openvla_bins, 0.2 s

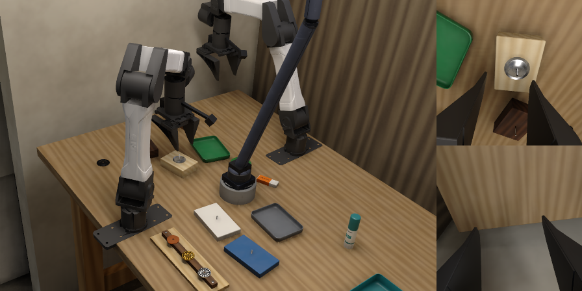R 27 -240 1910, -8 83 56, -77 31 -57, 75. L -97 -5 1607, -5 83 56, -72 36 -59, 52. Camera 946, 7 -84 -54

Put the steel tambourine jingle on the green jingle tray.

128 128 128 128 128 128 255 122 134 129 126 127 129 177
